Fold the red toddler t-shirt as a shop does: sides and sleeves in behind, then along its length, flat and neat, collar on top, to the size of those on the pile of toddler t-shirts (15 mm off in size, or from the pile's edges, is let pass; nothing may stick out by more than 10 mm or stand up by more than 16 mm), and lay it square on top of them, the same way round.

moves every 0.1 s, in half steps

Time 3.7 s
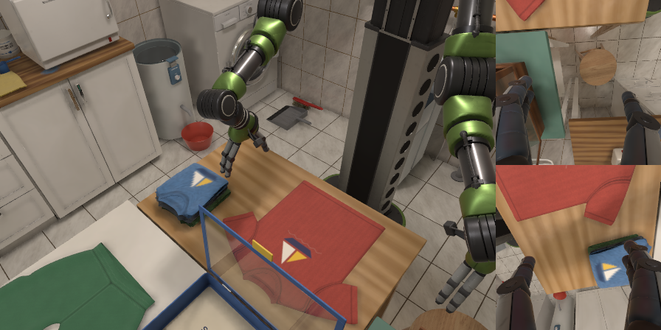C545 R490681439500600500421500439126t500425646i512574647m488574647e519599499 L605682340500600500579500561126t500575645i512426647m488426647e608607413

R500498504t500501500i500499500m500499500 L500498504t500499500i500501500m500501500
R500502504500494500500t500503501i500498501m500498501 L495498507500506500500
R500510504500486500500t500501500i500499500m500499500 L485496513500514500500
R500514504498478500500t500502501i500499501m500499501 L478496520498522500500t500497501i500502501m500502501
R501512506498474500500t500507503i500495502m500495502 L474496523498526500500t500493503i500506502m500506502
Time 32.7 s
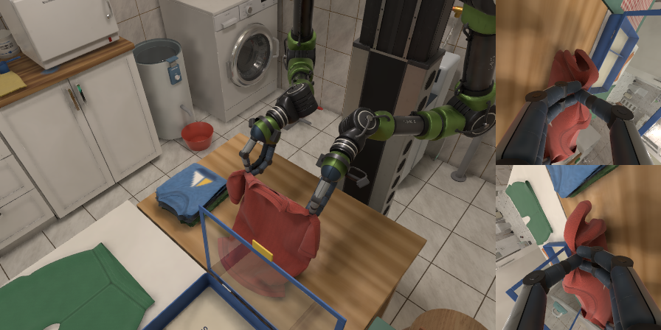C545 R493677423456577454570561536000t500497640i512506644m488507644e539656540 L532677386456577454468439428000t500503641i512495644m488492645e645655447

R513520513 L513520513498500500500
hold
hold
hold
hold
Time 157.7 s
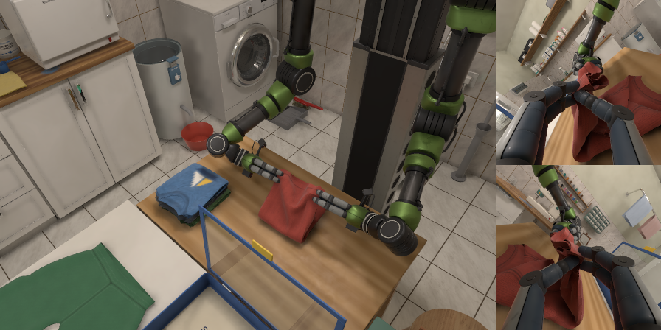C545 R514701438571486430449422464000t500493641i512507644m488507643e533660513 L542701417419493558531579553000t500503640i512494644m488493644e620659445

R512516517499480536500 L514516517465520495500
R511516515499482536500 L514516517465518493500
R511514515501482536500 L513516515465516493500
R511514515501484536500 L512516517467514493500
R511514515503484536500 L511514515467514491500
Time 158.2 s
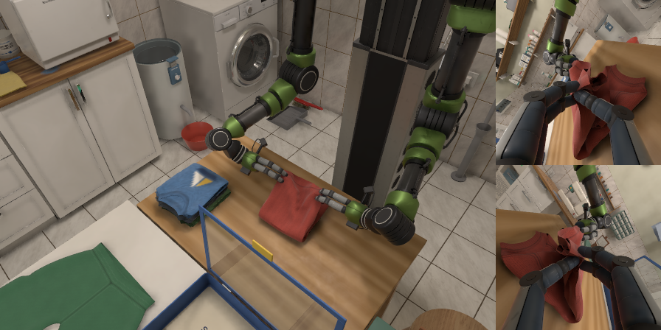C545 R517705441580508441478412458000t500493641i512507644m488507643e535660514 L544705420427513567540588527000t500503640i512494644m488493644e622659448

R511514513503486534500 L511514515469512491500
R511514511505486534500 L511514513471512491500
R511514511505488534500 L509514513471510491500
R511512511505488534500 L509514513471510491500
R511514511505490534500m500485493 L509514513473508490500
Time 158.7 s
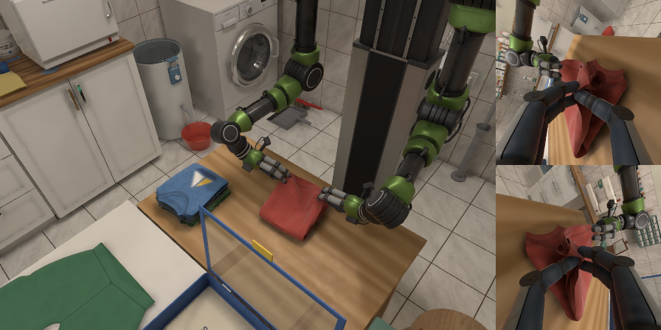C545 R519709444581531450506411454000t500493641i512507644m488507643e540660518 L547709423435534568548588503000t500503640i512494644m488493644e626658451

R511514511505490532500 L509514513473508492500
R509514509505492530500i500484492 L507514511473508492500
R509514509505494530500 L507514511473506492500
R509514509503494528500 L507514511473506492500
R509514511501494528500 L507514511473504494500
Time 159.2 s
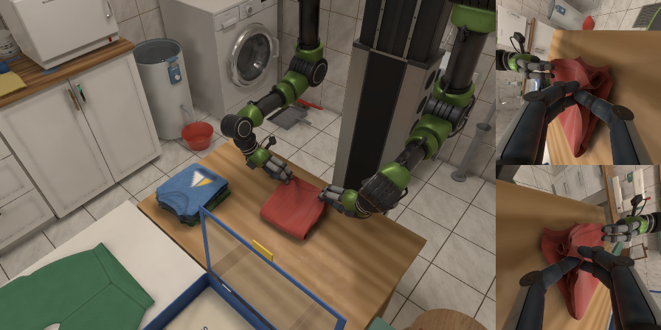C545 R521713446574551456529417452000t500493641i512507643m488506643e544659523 L548713425441551562553583482000t500503640i512494644m488493644e631657454

R509514509500496526500 L507516511475504494500
R509516509500496524500 L507514511475504494500
R507516507500498524500 L507514509477502494500
R507514507500498522500 L505514510479502494500
R507512505500498520500 L505514508482502496500
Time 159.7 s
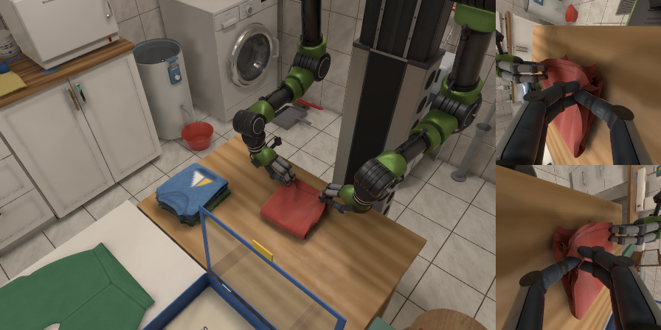C545 R522716447564564458545424453000t500493641i512507643m488506643e548658529 L550717427445564553556576467000t500503640i512494644m488493644e637656456

R504508504
L502504504494500499500
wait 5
L500500500
hold
hold
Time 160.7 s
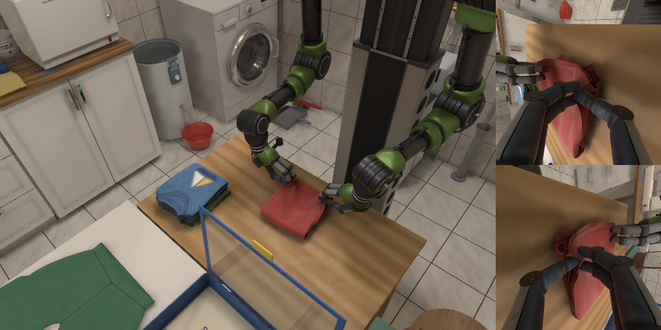C545 R522717448562566458548426453000t500493641i512507643m488506643e548658530 L550718427446567551557574464000t500503640i512494644m488493644e639656456

R500498502496500496500 L500496500502500504500
R500494502493502493500 L500494500505500510500
R500492502491502489500 L502494500509500513500
R500492502489502485500 L504492500511498515500
R500492502486502483500 L504492500514498517500
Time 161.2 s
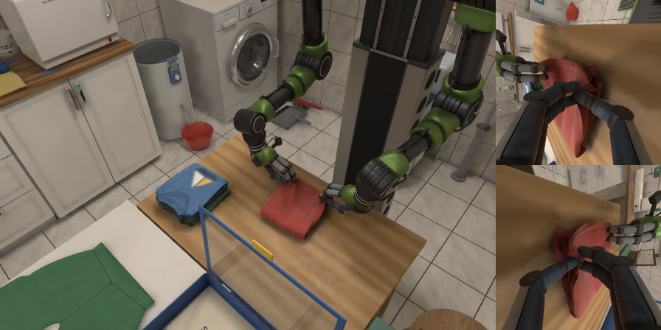C545 R522716448566560454542421456000t500493641i512507643m488506643e549658530 L550716427441560554552579468000t500503640i512494644m488493644e638655458

R498492502484502481500 L502492500516498519500
R498494502484502479500 L502494500516498521500
R498494502482502480500 L502496500516498523500
R500496502482502480500 L504496500516498523500
R500496502482502480500 L504496500518496522500
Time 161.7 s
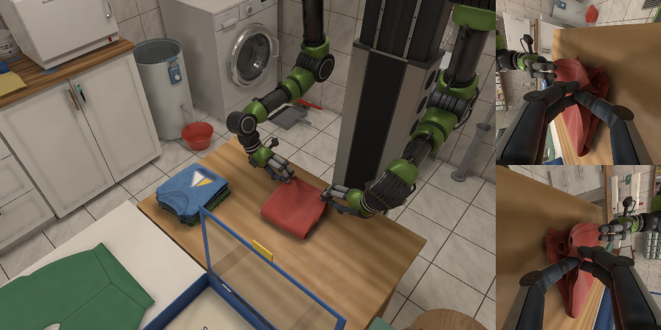C545 R522715448573543447529410467000t500493641i512507644m488506643e550658527 L550715427432543559539590479000t500503640i512494644m488493644e636655461

R500498502484502477500 L502498500518496520500
R498500502484502479500 L502500500516498521500
R498504504484502481500 L502502500514498519500
R498506502486502483500 L504504500514498517500
R498506502489502485500 L504508500511498515500
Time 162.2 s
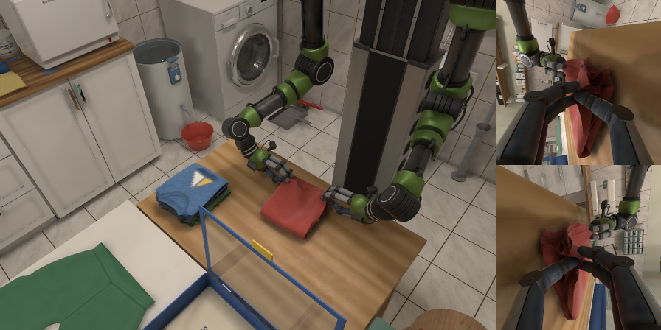C545 R522715448577524441514403478000t500493641i512507644m488507643e549659524 L550715427426525562525596492000t500503640i512494644m488493644e632656462

R500506502491502487500 L504508500509498513500
R500504504493502493500 L502506500
R500502502 L502502500502500504500
hold
hold
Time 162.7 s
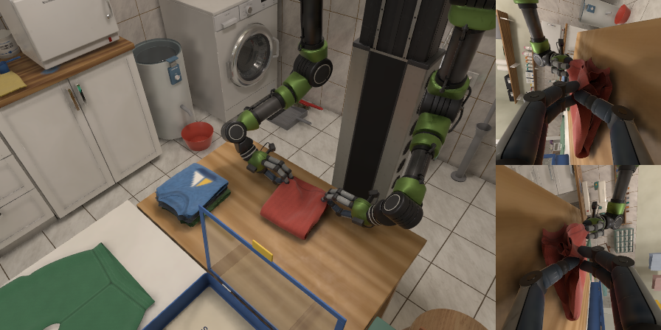C545 R522715448578517440508402482000t500493641i512507644m488507643e548659522 L550716427424517563519598496000t500503640i512494644m488493644e630656461

hold
hold
hold
R502502500
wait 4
R500500502502500504500 L500500500498500498500
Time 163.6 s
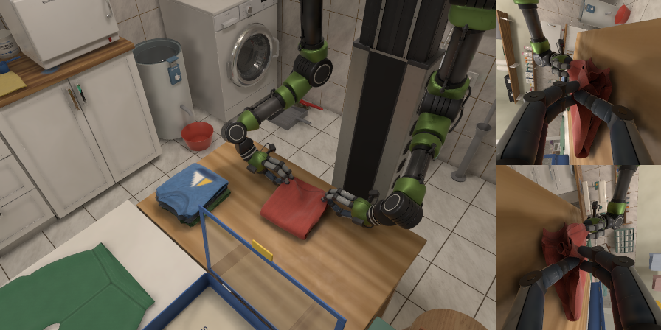C545 R522716448578517440508402482000t500493641i512507644m488507643e548659522 L550716427424517563519598496000t500503640i512494644m488493644e630656461

R500502502505498508500 L500502500493500495500
R500504502507498511500 L500504502491502489500
R502506500509498515500 L502506502489502487500
R502506500512498517500 L502506500487502485500
R500506502512498519500 L502506500485502485500
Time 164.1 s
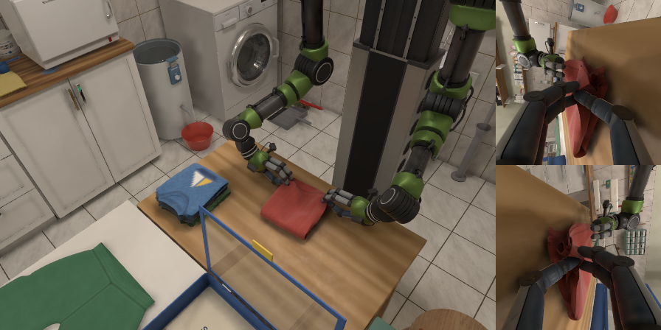C545 R522717448576529442518405476000t500493641i512507644m488507643e549658524 L551717427427529561528595488000t500503640i512494644m488493644e632656462

R500506502512498519500 L500506500482502484500
R500506502512500521500 L500506500482502484500
R500506500512500521500 L500506502482502484500
R502508502514498519500 L502508502484500483500
R502508500512498519500 L502508502485500485500
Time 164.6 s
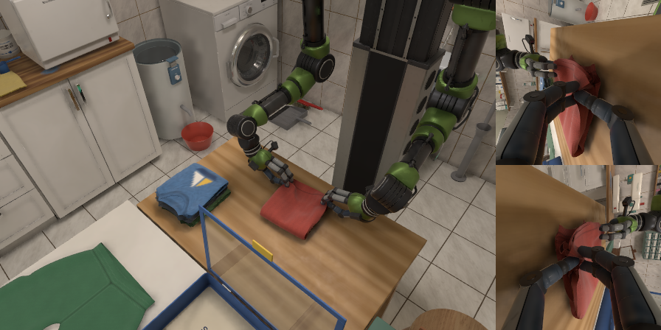C545 R522719448571546447532411467000t500493641i512507644m488507643e551658527 L551719427432546557539589476000t500503640i512494644m488493644e636655461

R500506500510498517500 L500506500485500485500
R500504500507500515500 L500504500487502489500
R500504500505500514500t500520489 L500504500489502491500t500483490
R502502502t500513493i500490495m500491496 L500502502491500495500t500490495i500511495m500511495
R502498502502500504500t500499501i500502501m500503501 L498498502t500503502i500499500m500500499
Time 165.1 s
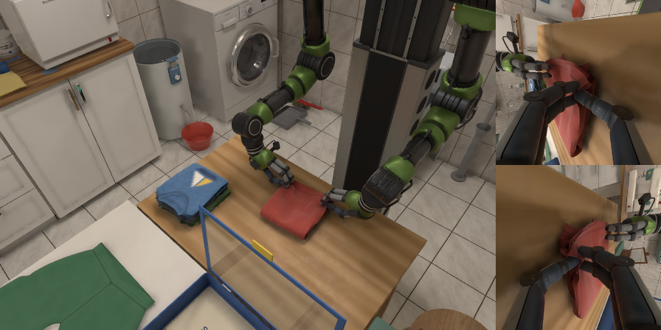C545 R521720448566555450541417463000t500493641i512508644m488507643e551657530 L551720426436556553546583468000t500503640i512493644m488493645e639655460

R504496500t500489504i500510503m500511503 L498496502t500516505i500489502m500489502
R504494498t500487504i500511503m500512503 L498494502t500515506i500490502m500491502
Rt500485504i500512502m500513503 Lt500518504i500487502m500488502
R502494500t500493501i500506500m500506501 L500494502t500507501i500494501m500494501
R502494500t500495500i500505500m500505500 L500494502t500507500i500494500m500493500
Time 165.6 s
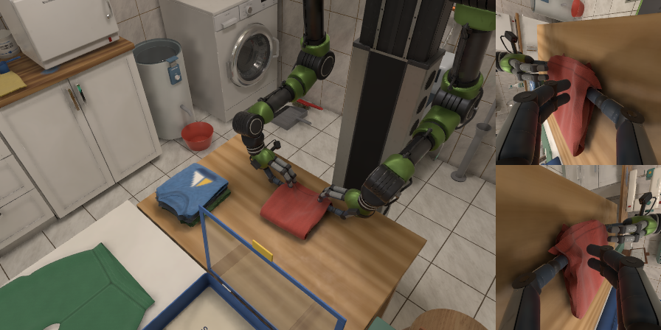C545 R522719448566556450541417462025t500478646i512521647m488521647e551657530 L550719427436556553546583468024t500521645i512480647m488480647e639655460

R502494500t500497500i500503500 L500494502m500496500
R496496504t500496500i500503500 L504496500t500504500i500497500m500497500
R491498509500500502500t500496500i500503500m500503500 L510498495t500504500i500497500m500497500
R485498513502500504500t500496500 L517498488498500498500i500497500
R481496516503500506500t500496500i500502500 L521496486497502494500m500498500
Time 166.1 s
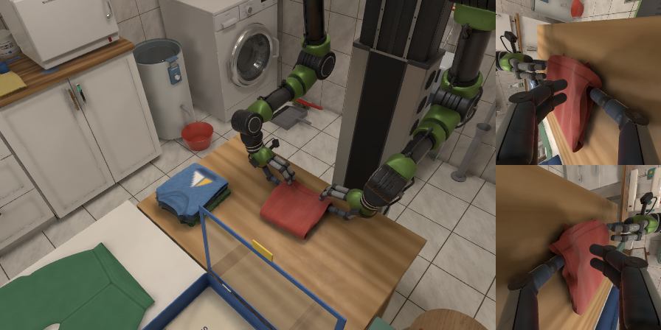C545 R520719450565557450542418462034t500473645i512525647m488525647e552657530 L552719425436557553546582467034t500527645i512476646m488476647e639654461

R479492516505500508500 L521494484493502493500
R481490514507500511500t500499500 L519490484491500491500m500499500
R485488511509498513500t500502500 L515488489487500489500
R489488509509498515500t500501500i500501500m500501500 L511488491487500487500i500499500m500499500
R494486505510498517500t500501500 L506488495487500485500
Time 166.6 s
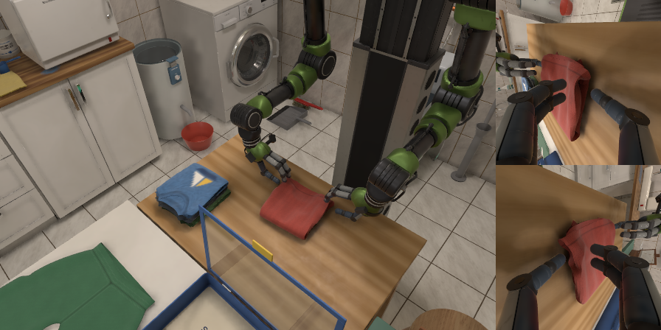C545 R516717452560565454550424458036t500472645i512526647m488526647e552657530 L556717422442566548552575461036t500527645i512474646m488474647e640654462

R498486500510500517500 L502486498487500485500
R502486498512500517500 L498484500485502485500
R502484500511500515500 L496484500487502487500
R502484500509500515500 L496484500487500487500
R502484498509500515500 L496484500489500487500
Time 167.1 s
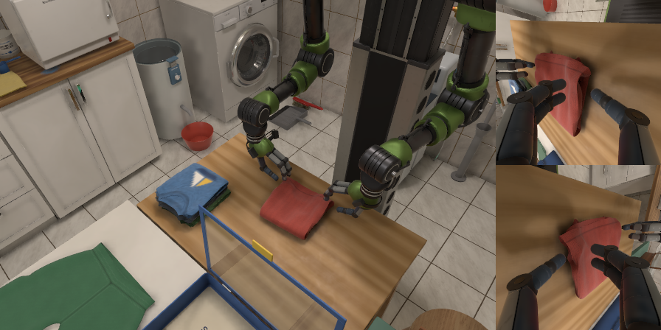C545 R516714452551576460559435452036t500473645i512526647m488526647e551657533 L555714422450576541560565453036t500527645i512474646m488474647e642654458

R502484498509500513500 L496484500489500489500
R502486498509500511500 L496486500491500491500
R502488498507500509500 L498488502491500491500
R502490498505500508500 L498490500493500493500
R502494498503500506500 L498492502495500494500
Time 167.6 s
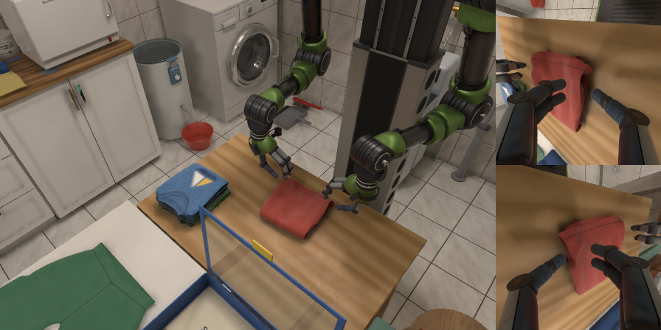C545 R516711452545582464564443448036t500473645i512526647m488526647e549657535 L555711422455582535564557449036t500527645i512474646m488474647e643655455

R500496500
hold
hold
hold
R501506508498500496500t500499500m500501500 L502506502502500504500t500501500i500499500m500499500
R501510514493500493500t500498500i500502500m500502500 L505512506507500507500t500502500i500498500m500498500
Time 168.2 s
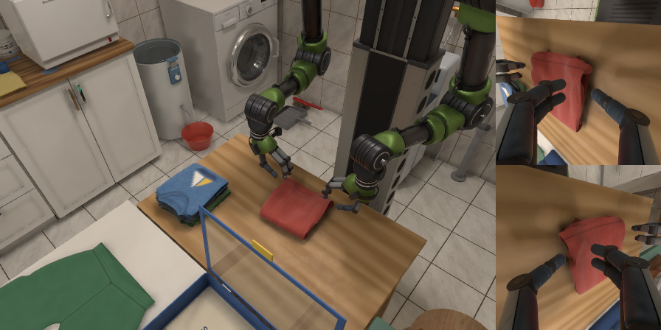C545 R516712452545582464564443449037t500472645i512526647m488526647e549657535 L555711422455582536564557449037t500528645i512474646m488474647e643655454

R500516518491500489500 L509516507509500511500
R500516518491500489500t500498500i500502500m500502500 L509516509509500511500t500502500i500498500m500498500
R499516516491500489500 L507516509509500511500
R501518514493500491500i500501500m500502500 L505516510507500511500i500498500m500498500
R503518512493500491500i500501500m500501500 L505518510507500509500t500501500i500499500
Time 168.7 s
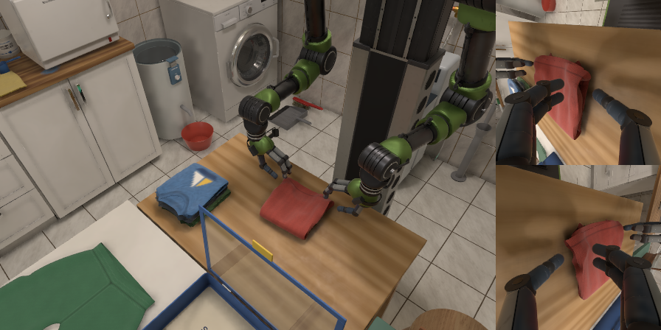C545 R516715455552575459558434453042t500470645i512529647m488529647e554656535 L556715424448575541559566453042t500530645i512471647m488471647e644654458

R505518508493500493500 L503516512507500507500
R508518503495500494500 L503516512505500506500
R510516501496500496500t500499500i500501500m500501500 L501514512505500506500t500501500i500499500
R512514499495500494500 L499512510503500506500
R510508495 L497508510505500506500
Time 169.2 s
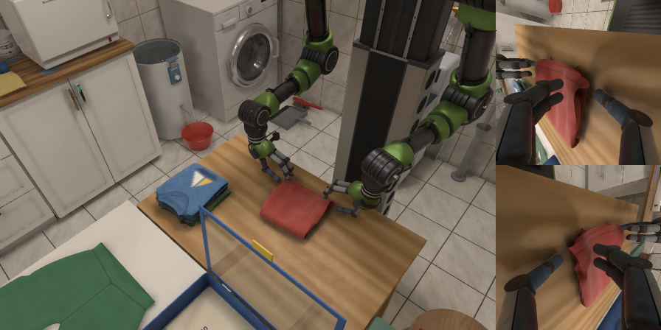C545 R518719456555571456555429455043t500469645i512530647m488530647e555656535 L556718427445571544556570456044t500531645i512470647m488470647e645653460

R509504493498500496500 L495504509
R511500491498500496500 L493500509502500504500
R513498489498500496500 L491498509502500504500
R513496487496500496500 L491498509505500506500
R515494487495500494500 L493496509505500506500
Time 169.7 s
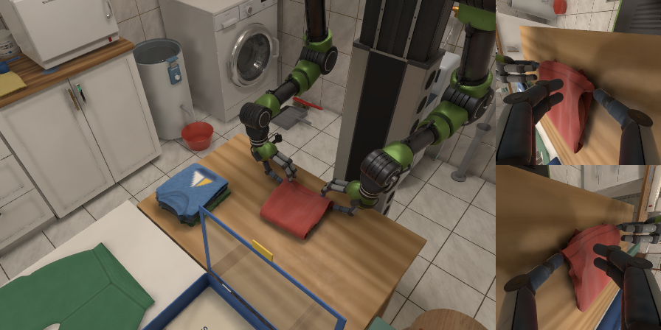C545 R521719453557568455553427457043t500469645i512530647m488530647e554656535 L554718429443568546553573458044t500531645i512470647m488470647e645653460

R513490489493500493500 L493492507507500507500
R513486489493500491500 L493488509507500509500
R513484489491500489500 L493486507507500511500
R515486487491500491500 L495488509507500509500
R515488487493500491500 L495492509507500507500
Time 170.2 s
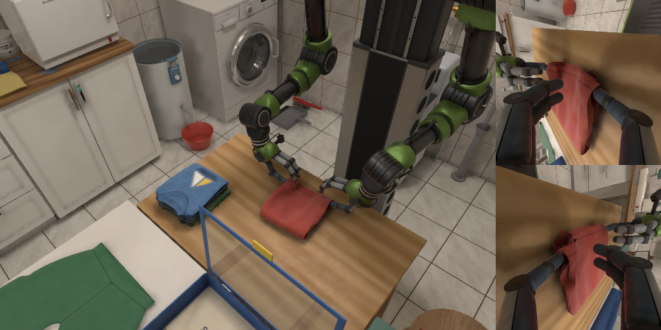C545 R524716450562561451548421461044t500469645i512530647m488530647e554656535 L552716430438562549548579462044t500531645i512470647m488470647e645653461

R515492489495500492500 L495494509505500506500
R515494489495500494500 L495496509504500504500
R515496489496500496500 L495496509
R515496489496500496500 L495498509502500502500
R515498489498500496500 L495498507
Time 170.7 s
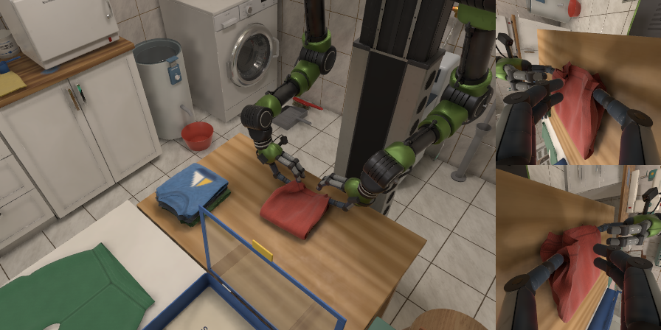C545 R527714447564557449544418464044t500469645i512530647m488530647e553656535 L551715432437559551546581464044t500531645i512470647m488470647e646653461

R513500489498500496500 L495498507
R511500491 L495500507
R511500491 L497500506
R511498491 L497500506
R511498493
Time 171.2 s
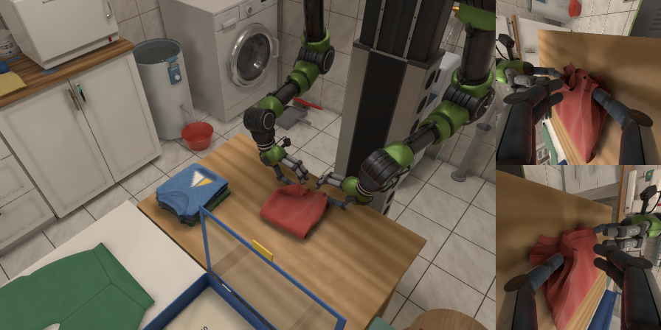C545 R530714445565556449543417465044t500469645i512530647m488530647e552656536 L550715433437559551546581464044t500531645i512470647m488470647e646653460

R508498495
hold
hold
hold
R496500504 L502500498
R493500507m500499500 L505500493498500500500t500499500i500501500
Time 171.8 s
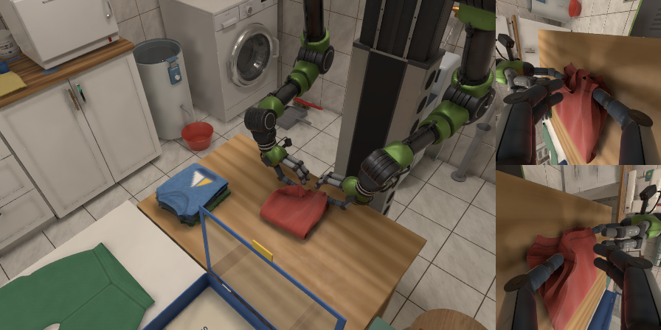C545 R530714445565556448543417465044t500469645i512530647m488530647e552656536 L550715433437559551546581464044t500531645i512470647m488470647e646653460

R489500511502500502500 L509498491498500498500
R487500513502500504500t500501500i500499500 L511498489m500501500
R485498513505500506500 L511498489498500496500
R483498516505500508500 L511498487495500494500
R481494516507500509500t500504499i500497499m500496499 L511494487493500493500t500499500i500501500m500501500
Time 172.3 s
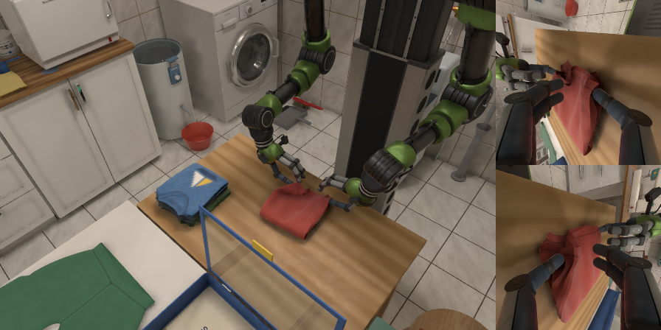C545 R527714448563560450546420462042t500470645i512529647m488529647e553656536 L552715430439561549548579462042t500530645i512471647m488471647e645653461

R480492520509500511500t500501500i500499500m500499500 L511492485493500491500i500501500
R482488518511500513500t500504499i500496499m500497499 L509488485491500489500t500495499i500503499m500504499
R483484514511500515500t500501500i500499500m500499500 L505484487489500489500t500498500i500502500m500502500
R491482507511500515500t500504500i500497500m500497500 L501482492489500489500t500495499i500504499m500505499
R496480502509500513500t500500501i500499501m500499501 L498480496491500489500t500500501i500502500m500501500
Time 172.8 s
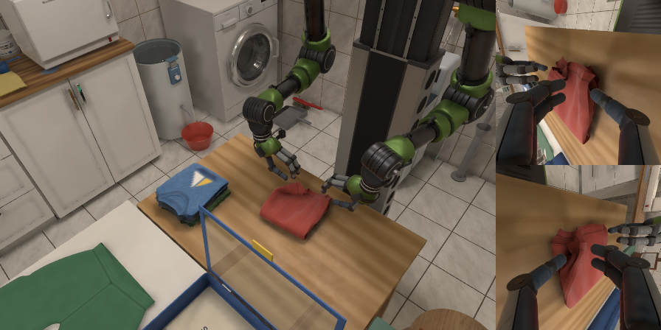C545 R523711451556570455554428456034t500474645i512526646m488526646e553656537 L554712427444570544554572456034t500526645i512474646m488475646e646653460

R500478500509500511500t500504500i500497500m500497500 L496478498493500489500t500497500i500502500m500503500
R502476500509500509500t500500501i500499500m500500501 L494476501493500491500t500501501i500499501m500499501
R502474498507500509500t500499500m500499500 L492476503493500491500i500500501
R502478498505500508500i500501500m500501500 L492478503493500493500t500501500m500499500
R500484500t500499500 L494484503495500494500
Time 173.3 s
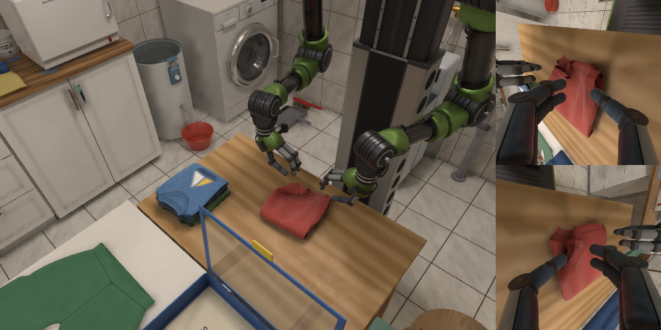C545 R523707451551576459559435452034t500474645i512525646m488525647e551656538 L552707427449576540559565453035t500526646i512474647m488475647e645654456

R500492500502500502500 L498492502
hold
hold
hold
R502508500498500496500t500499500i500501500
R504516500495500494500t500498500i500502500m500501500
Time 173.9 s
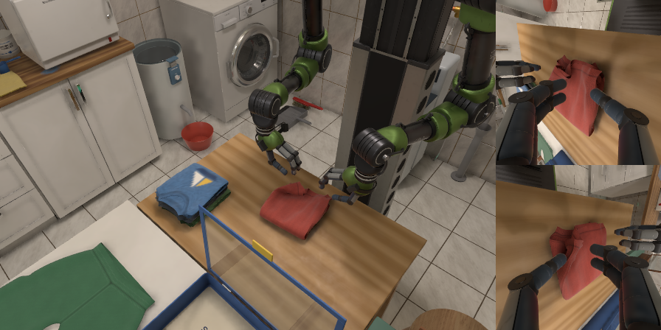C545 R523706451551576460559435452035t500474646i512525647m488525647e551656538 L552707428450577540560564452034t500526645i512475647m488475647e645654455

R506522499493500493500
R506522499493500493500t500498500i500502500m500502500
R508522497493500491500m500502500
R508522495493500491500t500498500i500502500m500503500
R510520495493500493500m500502500
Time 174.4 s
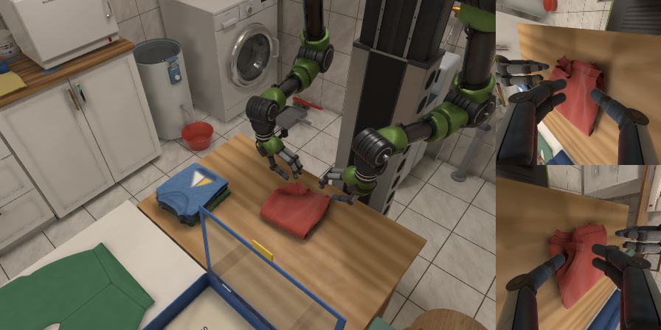C545 R525711450556570456555429455040t500471646i512528647m488528647e552656537 L552707428450577540560564452034t500526645i512475647m488475647e645654455

R511518493493500493500t500498500i500502500m500502500
R513516493493500493500
R513514491493500493500
R515510491495500492500
R515506489495500494500
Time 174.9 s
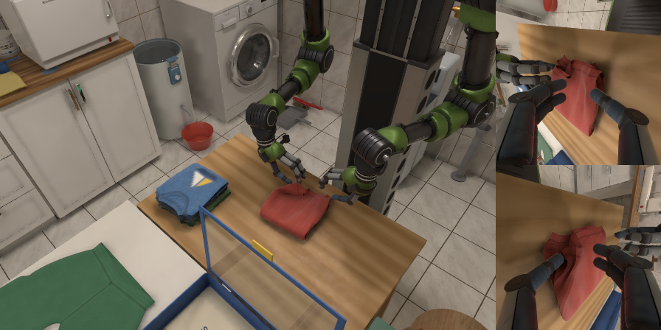C545 R527715448560565453550424459043t500469646i512530647m488530647e552656537 L552707428450577540560564452034t500526645i512475647m488475647e645654455

R517504488496500496500
R517502488496500496500
R519502486
R517502486498500496500
R515500487498500496500
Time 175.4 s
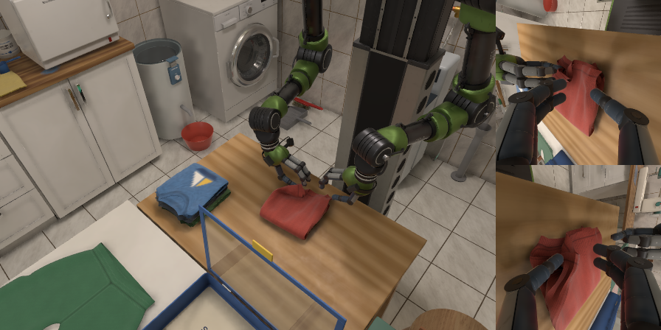C545 R531715445562562451548421461043t500469646i512530647m488530647e551656538 L552707428450577540560564452034t500526645i512475647m488475647e645654455

R515500489
R513500489498500498500
R513500489
R511498489
R511498491
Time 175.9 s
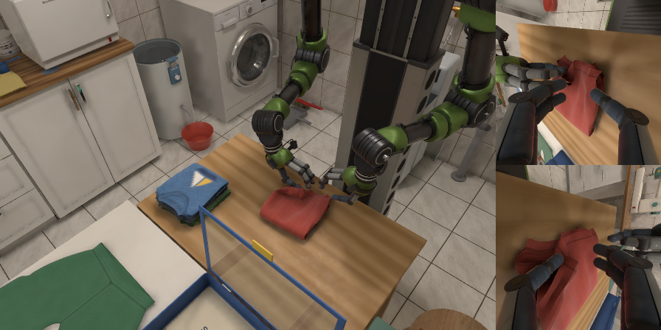C545 R534715442562560450547420462043t500469646i512530647m488530647e549656537 L552707428450577540560564452034t500526645i512475647m488475647e645654455

hold
hold
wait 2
R500500504 L502498500
R503498510t500501500 L502498498
R503498514 L504498496
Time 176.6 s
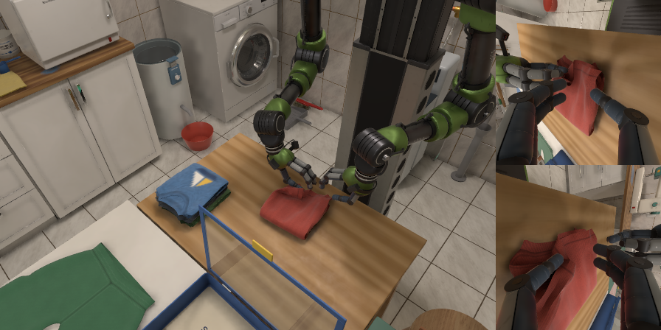C545 R535715442562560450547420462043t500469646i512530647m488530647e549656538 L552706427450577540560564452034t500526645i512475647m488475647e645654455

R503496514502500502500i500499500m500499500 L504498496
R503496512504500504500t500504499i500497499m500496499 L506498495
R503494510505500508500t500503500i500497500m500497500 L506498495
R503490506507500509500t500506498i500496499m500496499 L505500493
R502484502509500511500t500502500i500498500m500497500 L505500493
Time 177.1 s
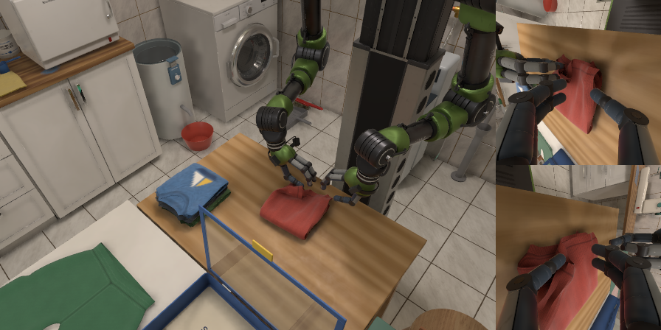C545 R535714444560564452550423460036t500473645i512527646m488527646e549655540 L553706426450577540560564452034t500526645i512475647m488475647e645654456

R502478500513500515500t500504499i500497499m500496499 L505498493
R500472498516500521500t500512497i500490498m500490498 L507498493
R500470498518500522500t500503501i500497501m500496501 L507498493
R500470496518500522500t500502501i500498501m500498501 L507498491
R503476490516500521500t500499502i500498501m500499501 L507498491
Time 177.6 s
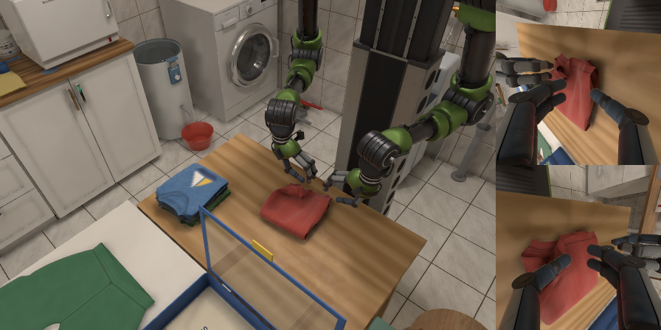C545 R535709444549577461560437451023t500480645i512521646m488520646e544656539 L555706424450576540560564452034t500526645i512475647m488475647e644654457

R506482481516500521500t500505499i500496499m500496499 L507498493
R508484473516500519500t500515494i500488496m500488496 L505498493
R511488469516500519500t500503501i500496501m500496501 L505498493
R511490465514500517500t500498502 L505498493
R511492467511498515500t500500501i500500501m500499501 L506498495
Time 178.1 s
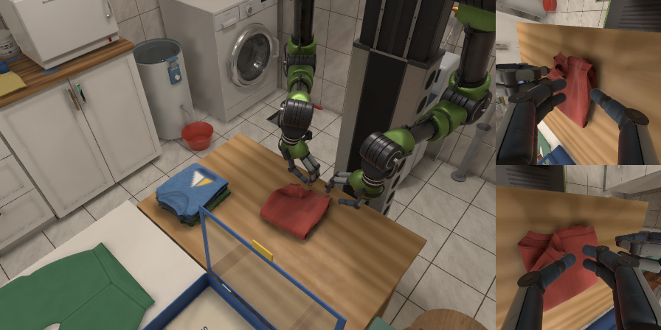C545 R536706438537588470568453444011t500486644i512515646m488514646e539658530 L556706423450577540560564452034t500526645i512475647m488475647e644654458

R508494477t500498501i500500501m500501500
R505496489504500504500t500498501 L502500500
Ri500501500
hold
R500500502
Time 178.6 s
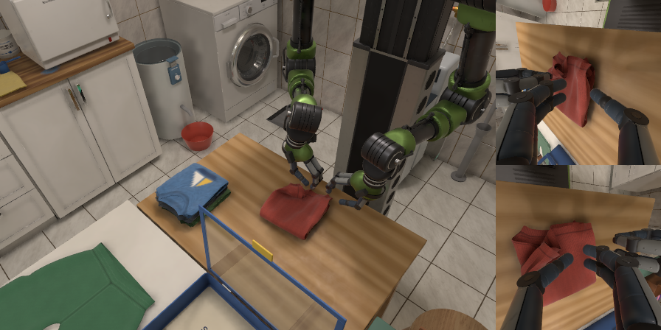C545 R537705436534590474570457443014t500484646i512515646m488515646e537659525 L556706422450577540560564452034t500526645i512475647m488475647e644654459

hold
hold
R499504494
R499508484498500500500t500501500
R498512478498500498500i500499500
R498514476i500501500
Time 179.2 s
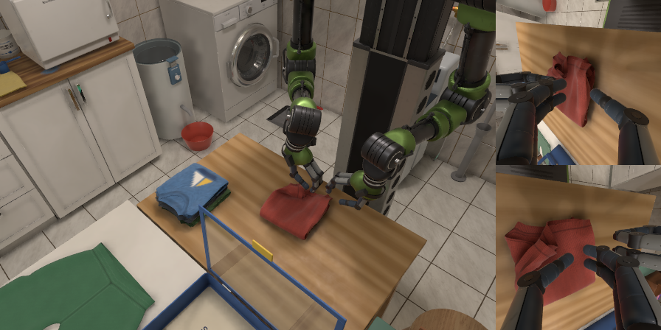C545 R537707433534590473570457443013t500485646i512515646m488515646e537659523 L556706422450577540560564452034t500526645i512475647m488475647e644654459

R496518480i500499500m500499500
R496520482i500501500m500501500
R495524484t500504498i500498499m500498499
R495526486498500500500t500501500i500498500m500498500
R495528490t500504499i500498500m500497500
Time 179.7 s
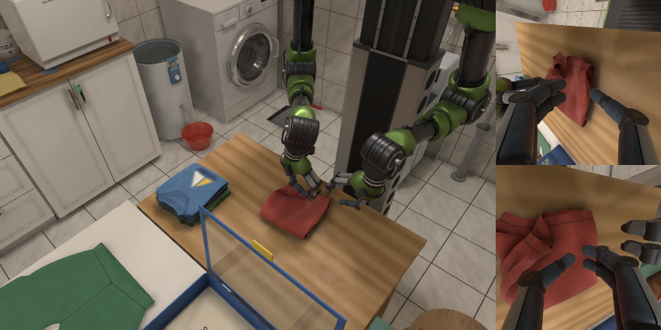C545 R536712429535590473570456443009t500487645i512514646m488513646e537660520 L556706422450577540560564452034t500526645i512475647m488475647e644654459

R495526492t500508497i500494498m500494498
R496520500t500499501i500499501m500500501
R497512506
R498506518502500502500i500502501m500503501
R496504526502500504500m500501500
